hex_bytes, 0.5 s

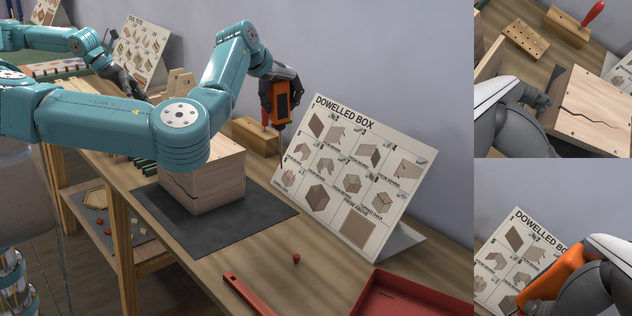R 105 413 1012, 10 98 15, 85 -16 50, 34, tips 24 22 124, 20 72 125, 4 70 124. L -262 485 1213, 54 44 -72, -35 -66 -66, 96, tips 15 12 123, 21 -106 124, 4 -106 125. Base. Camera 739, 1 48 88, 100 -1 0

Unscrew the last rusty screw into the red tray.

27985C8D17027CEACECD6800800800800800800800800800800800800800800800003800800800800800800800800800800800800
